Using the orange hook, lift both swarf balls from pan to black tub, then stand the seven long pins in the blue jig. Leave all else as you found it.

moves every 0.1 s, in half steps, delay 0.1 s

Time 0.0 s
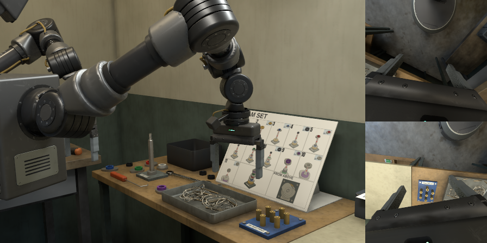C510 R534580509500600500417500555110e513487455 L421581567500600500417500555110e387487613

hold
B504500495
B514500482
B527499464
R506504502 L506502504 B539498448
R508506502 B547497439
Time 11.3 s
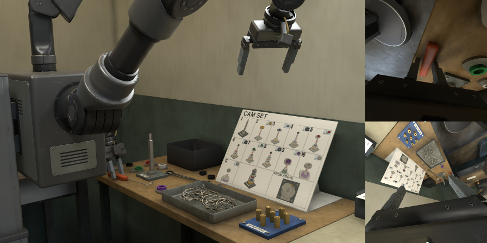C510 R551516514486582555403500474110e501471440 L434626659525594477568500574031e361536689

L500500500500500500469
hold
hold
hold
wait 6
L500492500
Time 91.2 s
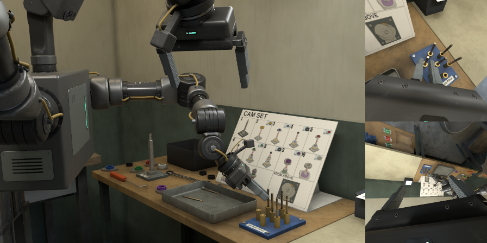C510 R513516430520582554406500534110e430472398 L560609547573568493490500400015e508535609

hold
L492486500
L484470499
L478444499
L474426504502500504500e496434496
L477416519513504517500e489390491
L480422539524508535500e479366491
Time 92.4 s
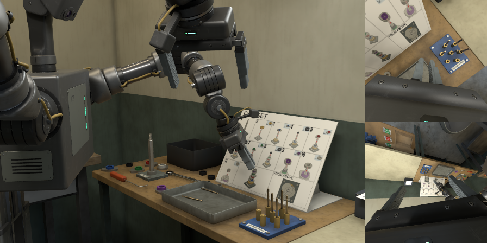C510 R513516430520582554406500534110e430472398 L551591565545589507478518404015e502505613

L423520591521516555500e489476513
L408520576519516555500e494488506
L397520560517516555500e498490494
L388520545515516557500e499488482
L386520531513516557500e504498474
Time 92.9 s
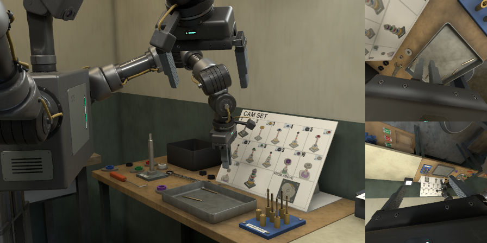C510 R513516430520582554406500534110e430472398 L533596586504598521457520412015e500500616

L391532519511516557500
L406546510509516556500e523540455
L438564506505512546500e525548442
L470570504502508534500
L490560503501504518500
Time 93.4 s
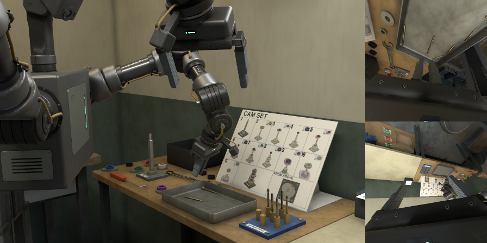C510 R513516430520582553406500534110e430472398 L509605591465588531440504420015e503505607

L496542500
L498522500
hold
hold
hold
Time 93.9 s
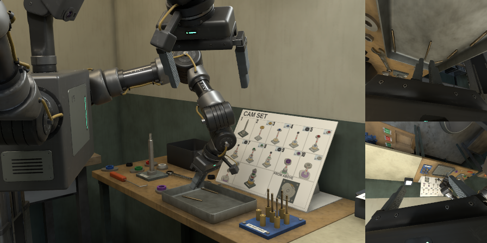C510 R513516430520582553406500534110e430472398 L508615591458585533438500421015e506513603

hold
L500512500500498500500
L500524500
L502538500
L504544498500498500500
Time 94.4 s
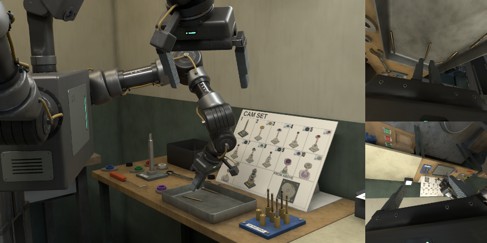C510 R513516430520582554406500534110e430472398 L508617591458585532439500421015e506515603

L502540498
L500528500500500500485
L498514500
hold
hold
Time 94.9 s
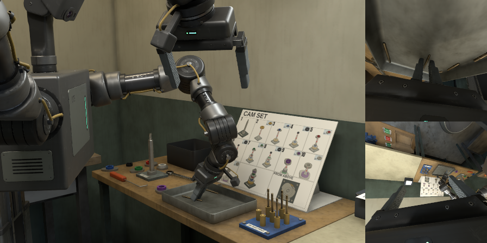C510 R513516430520582554406500534110e430472398 L508625591458585532439500421013e507522601

L500502500
hold
L500500500
L500486500
L500468500
L502438500500500496500
L502418498497498490500
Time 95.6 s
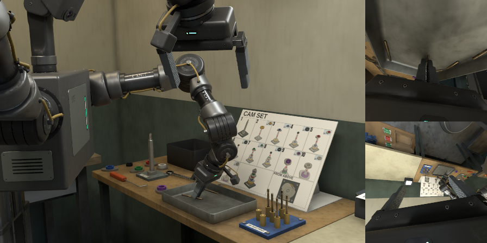C510 R513516430520582554406500534110e430472398 L508622591458585532439500421005e507519602

L511412489491496477500
L523418477484496463500
L539436456481496453500e469428548
L552452435479496451500e476448528
L563466420477494451500e485468509
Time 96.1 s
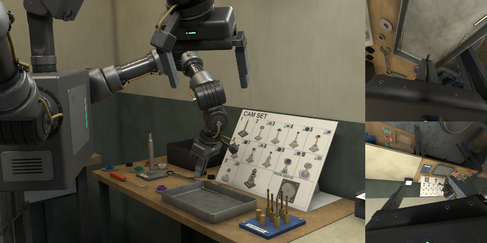C510 R513516430520582554406500534110e430472398 L513603586478595523442506419005e501501613

L569474414475494451500
L569478414475494451500
L567478416475494451500
L567476416473496452500
L567474414473496452500
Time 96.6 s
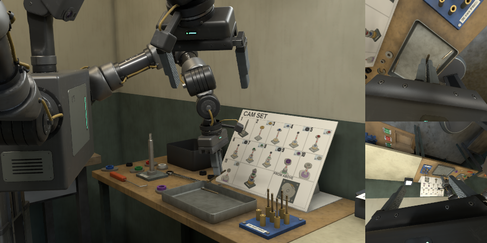C510 R513516430520582554406500534110e430472398 L528596566517598503450512414005e499497613

L567474412471496452500
L565474414471496454500e511514475
L565474414471496454500e512518473
L565478416469496454500e516530471
L558500424469498456500
